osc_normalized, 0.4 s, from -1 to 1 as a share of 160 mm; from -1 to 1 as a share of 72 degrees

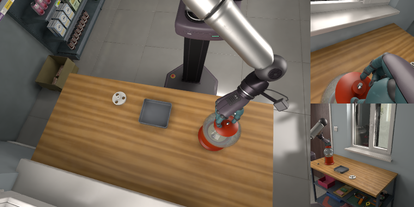R 551 174 301, 29 16 -94, 49 -87 0, 24, tips 15 20 125, 15 74 125, 6 43 74, -10 40 66, -21 40 60. Base. Camera 735 28 939, -31 -20 -93, -23 96 -14

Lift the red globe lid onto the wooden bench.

[-0.001, 0.004, -0.005, 0.000, 0.000, 0.000, 1.00, 0.002, 0.091, -0.011, 0.003, -0.083, -0.005, 0.000, 0.000, -0.007, 0.005, 0.005, -0.007, -0.001, 0.000, -0.007, 0.000, 0.000, 0.000]
